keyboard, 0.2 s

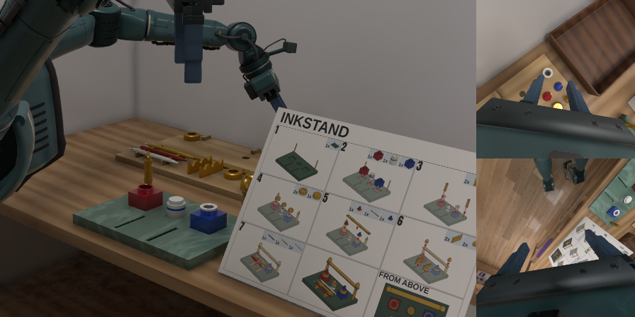R -60 212 1020, 0 100 0, -17 0 98, 110. L 120 467 1678, 52 85 -2, -1 -2 -100, 45. Base. Camera 613, 1 32 95, 100 -3 0

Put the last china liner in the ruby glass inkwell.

L> d20 f23 w10 q4
